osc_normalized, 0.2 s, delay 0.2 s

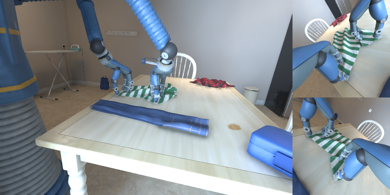R 791 -272 29, 1 3 -100, 46 89 3, 54, tips 26 34 198, 37 115 200, 7 115 199, -22 116 194. L 655 -81 29, 3 1 -100, -98 -20 -3, 53, tips 26 -35 198, 37 -114 200, 7 -115 199, -22 -116 194. Camera 257 -1018 325, 50 80 -32, 85 -52 5

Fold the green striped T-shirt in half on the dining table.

[0.004, 0.001, -0.005, 0.004, -0.001, 0.000, 0.84, 0.011, 0.126, -0.034, 0.000, -0.077, -0.017, 0.000, -0.043, -0.010, 0.000, -0.006, 0.000, 0.003, 0.001, -0.003, 0.000, 0.000, 0.000, 0.80, 0.010, -0.116, -0.035, 0.000, 0.069, -0.016, 0.000, 0.035, -0.009, 0.000, 0.000, 0.000]
